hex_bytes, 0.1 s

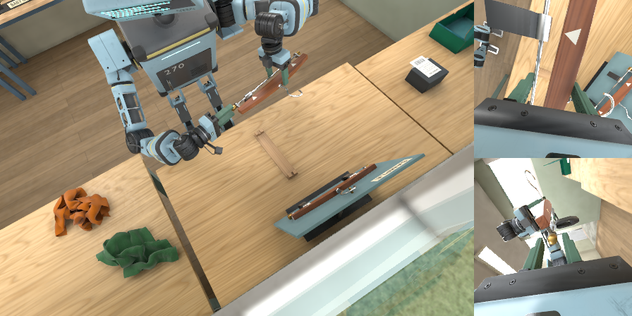R -120 792 572, 73 1 68, -5 100 4, 34. L 61 782 700, 14 98 -16, 67 -21 -71, 68. Base. Camera 1074, -11 90 43, 99 12 0

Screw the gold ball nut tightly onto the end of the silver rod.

7FB7FB8057FD8106B4B00800800800800800800BE8800800800
